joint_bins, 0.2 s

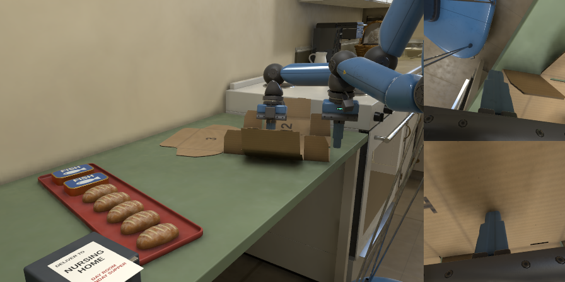R joints -7 12 76 15 -88 -90, 499 -107 801, -3 26 -97, -99 -11 0, 0. L joints -50 -8 109 1 -100 -34, 278 -24 846, 0 -3 -100, 99 11 0, 0. Torso joints 744. Base. Camera 180 1041 1172, 40 -87 -30, -91 -42 -2

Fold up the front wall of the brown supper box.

128 130 120 128 134 127 0 132 130 126 128 128 124 0 128 128 128 128
